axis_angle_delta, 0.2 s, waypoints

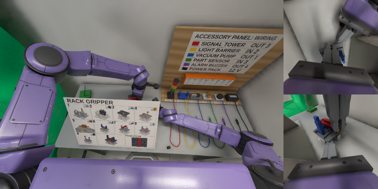R 454 15 871, 47 77 -42, 85 -52 0, 0. L 488 20 925, 0 0 -100, -95 30 0, 6. Base. Head 1 58. Camera 119 2 1538, 54 1 -84, 3 -100 0

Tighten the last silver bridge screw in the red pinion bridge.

right position: 0.0 -0.1 -0.4; rotation: -0.84 0.53 -0.07 0.6; gripper: 0.0
left position: -0.3 0.1 0.0; rotation: 0.00 0.03 -1.00 17.0; gripper: 0.0
base: 0.0 0.0 0.0
